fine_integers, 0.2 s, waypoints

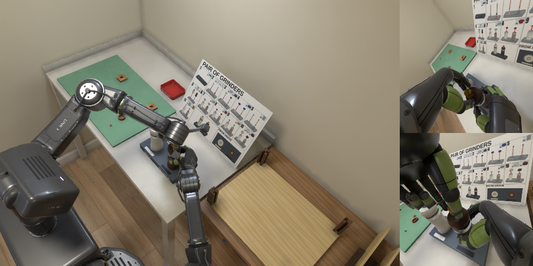R 519 93 109, -12 78 -61, 99 15 0, 41, tips 16 17 124, 24 73 126, 6 73 125, -10 43 56, -22 42 51. L 517 100 181, 1 0 -100, -40 -92 -1, 28, tips 15 -25 124, 24 -68 125, 7 -68 125, -10 -40 66, -21 -39 60. Base. Camera 82 -448 1113, 46 44 -78, 75 -66 7
51862,9256,10870,-15285,-17700,-7517,4096,1585,1746,12415,2403,7346,12570,650,7338,12456,-1019,4273,5567,-2184,4153,5124,51655,10031,18134,-30709,6449,-176,2827,1507,-2496,12444,2363,-6831,12532,669,-6816,12517,-988,-3997,6604,-2099,-3871,5972,0,0,0

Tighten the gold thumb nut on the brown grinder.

51864,9210,10898,-15293,-17706,-7505,2600,1796,4937,11520,2206,5908,12224,630,5642,11854,-1054,4222,5606,-2110,4064,5214,51643,9930,18205,-31356,-442,-115,2850,1556,-2488,12443,2340,-6883,12571,668,-6865,12518,-993,-4006,6572,-2070,-3862,5975,-11,15,0
